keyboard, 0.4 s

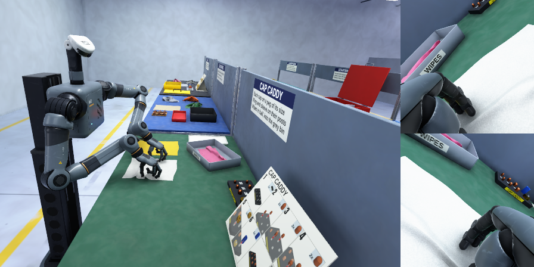R -229 649 1134, 1 100 2, 100 -1 1, 49, tips 16 5 123, 25 62 125, 6 80 124, -13 40 66. L -227 648 1328, 1 100 0, -100 1 -1, 43, tips 17 -11 124, 25 -62 125, 6 -79 124, -13 -40 66. Base. Camera 665, 2 33 94, 100 -6 0

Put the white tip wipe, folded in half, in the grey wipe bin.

R> d1 x5 index -1 -5 -1 L> d1 s1 x7 thumb 1 -3 0 index 1 2 -1 middle 0 1 0
